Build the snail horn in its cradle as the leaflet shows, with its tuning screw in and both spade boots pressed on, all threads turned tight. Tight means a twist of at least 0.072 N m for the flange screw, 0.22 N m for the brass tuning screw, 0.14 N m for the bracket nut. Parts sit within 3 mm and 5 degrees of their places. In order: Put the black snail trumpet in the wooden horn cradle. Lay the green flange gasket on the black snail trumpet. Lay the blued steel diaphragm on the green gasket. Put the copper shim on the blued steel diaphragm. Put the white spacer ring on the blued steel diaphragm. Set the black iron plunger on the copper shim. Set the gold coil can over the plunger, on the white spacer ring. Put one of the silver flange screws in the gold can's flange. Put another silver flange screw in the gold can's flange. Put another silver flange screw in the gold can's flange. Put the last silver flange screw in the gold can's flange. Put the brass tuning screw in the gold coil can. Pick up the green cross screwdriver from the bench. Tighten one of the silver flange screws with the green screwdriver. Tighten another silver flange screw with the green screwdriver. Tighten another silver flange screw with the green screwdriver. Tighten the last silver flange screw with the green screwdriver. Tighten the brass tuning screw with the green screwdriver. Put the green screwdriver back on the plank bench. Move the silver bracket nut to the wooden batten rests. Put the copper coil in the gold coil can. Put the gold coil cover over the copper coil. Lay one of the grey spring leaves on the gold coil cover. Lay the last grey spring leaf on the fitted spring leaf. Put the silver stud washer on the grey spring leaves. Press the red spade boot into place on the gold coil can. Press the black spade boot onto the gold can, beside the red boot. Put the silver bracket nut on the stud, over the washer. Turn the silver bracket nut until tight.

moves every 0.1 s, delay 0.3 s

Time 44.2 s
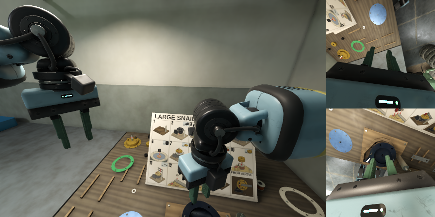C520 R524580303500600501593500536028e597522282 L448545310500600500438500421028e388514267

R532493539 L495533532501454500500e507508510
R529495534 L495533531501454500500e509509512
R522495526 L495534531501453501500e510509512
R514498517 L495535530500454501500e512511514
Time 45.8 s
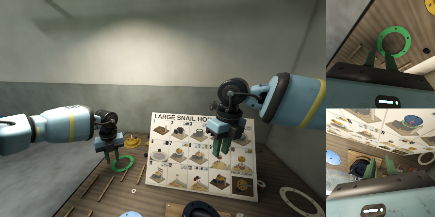C520 R548573331500600500593500536028e605526279 L440606357500600499589500547027e408536288

hold
hold
L496506500500499496500
L493513500500498492500
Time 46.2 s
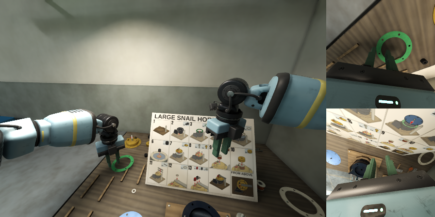C520 R548573331500600500593500536028e605526279 L440610357500600499582500557027e409539289

L494513499500499493500
L499508500
L501505500
L501504500
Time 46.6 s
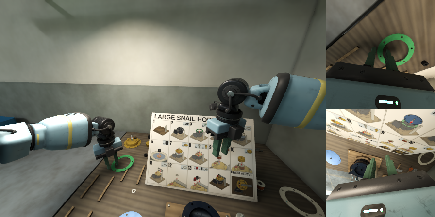C520 R548573331500600500593500536028e605526279 L438614357508600500581494559027e405542288

L500502500
hold
L499501500500500500484
hold
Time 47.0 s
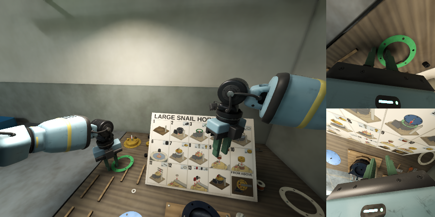C520 R548573331500600500593500536028e605526279 L438616357509600500581493559027e405543289

hold
hold
hold
L501500500500500500493
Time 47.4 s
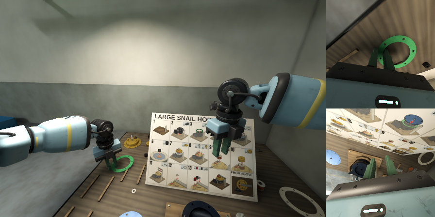C520 R548573331500600500593500536028e605526279 L438616357509600500581493559016e405543289

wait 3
L500489499
L502476495500501500500
L510465482500502501500
L519463467500503502500
L527467457500504502500
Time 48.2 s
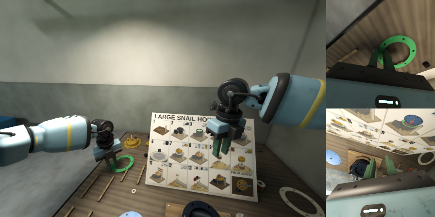C520 R548573331500600500593500536028e605526279 L438614357509600500581493559016e404542288

L533475452499505501500e492472486
L537481451499505501500e499474489
L540485452500504501500e505476492
L544488453500504501500
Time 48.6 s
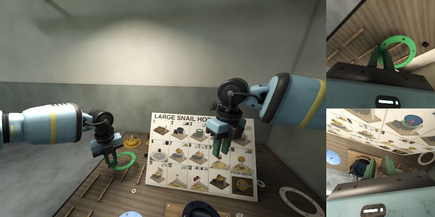C520 R548573331500600500593500536028e605526279 L446599345506600500583495555016e399530283

L547489454499504501504
L549491456499504501500
L551492459500505501500
L552494461500505501500
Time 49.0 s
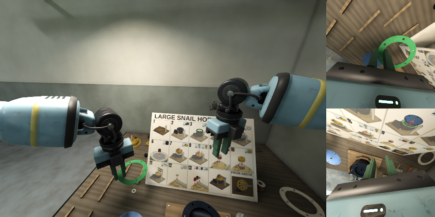C520 R548573331500600500593500536028e605526279 L465592322504600500587497549016e403518280

L554494463500504501500e545485504
L556494467500504501500
L556495471500504501500
L551498477500504501500
